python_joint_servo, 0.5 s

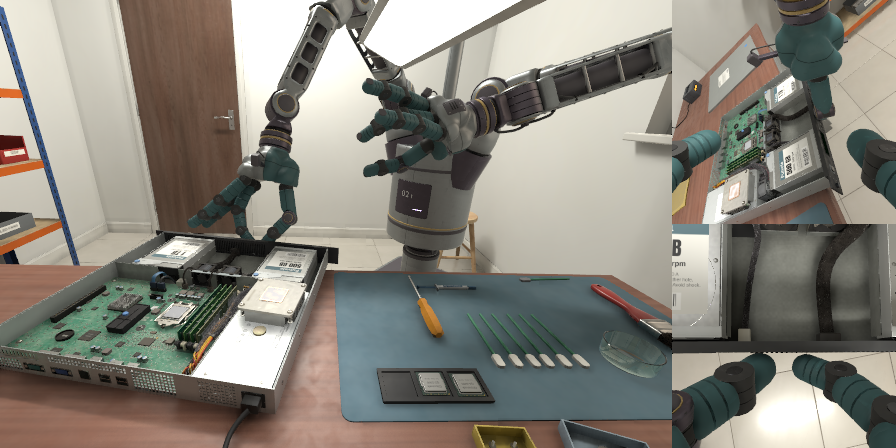R joints -20 55 -23 93 32 14 31, 854 -53 42, 39 19 -90, 57 -82 7, 14, tips 0 -22 231, 37 159 211, 0 20 234, -37 164 206. L joints 82 53 74 134 -12 -4 -26, 667 147 266, 68 -65 -35, -68 -37 -63, 119, tips 0 75 232, 37 -164 206, 0 -73 235, -37 -164 206. Torso joints 33. Camera 1247 566 358, -69 -62 -36, -68 73 4
right.servo_j([-0.350, 0.957, -0.396, 1.630, 0.556, 0.243, 0.536])
right.gripper.move(0.014)
right.move_thumb(0.000, -0.022, 0.231)
right.move_index(0.037, 0.159, 0.211)
right.move_middle(0.000, 0.020, 0.234)
right.move_ring(-0.037, 0.164, 0.206)
left.servo_j([1.436, 0.925, 1.288, 2.344, -0.208, -0.072, -0.446])
left.gripper.move(0.119)
left.move_thumb(0.000, 0.075, 0.232)
left.move_index(0.037, -0.164, 0.206)
left.move_middle(0.000, -0.073, 0.235)
left.move_ring(-0.037, -0.164, 0.206)
torso.move(0.033)

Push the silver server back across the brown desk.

right.servo_j([-0.316, 1.056, -0.382, 1.411, 0.541, 0.327, 0.530])
right.gripper.move(0.015)
right.move_thumb(0.000, -0.024, 0.233)
right.move_index(0.037, 0.165, 0.205)
right.move_ring(-0.037, 0.164, 0.207)
left.servo_j([1.436, 0.925, 1.288, 2.346, -0.209, -0.073, -0.446])
left.gripper.move(0.120)
left.move_thumb(0.000, 0.074, 0.232)
left.move_ring(-0.037, -0.163, 0.207)
